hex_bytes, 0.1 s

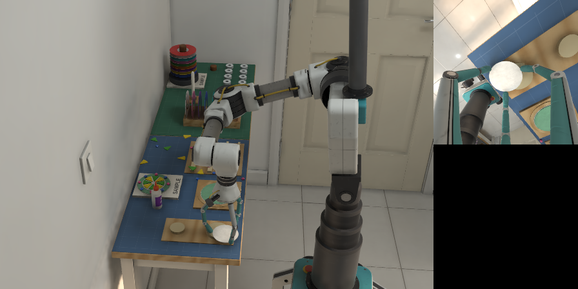R 29 1314 1465, -1 100 0, -36 -1 93, 78, tips 0 -46 199, 40 23 199, -39 23 199. Base. Camera 2099, 0 56 83, 100 0 0

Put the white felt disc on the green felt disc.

8008008008008008009928008008008008008007E980C807800800800
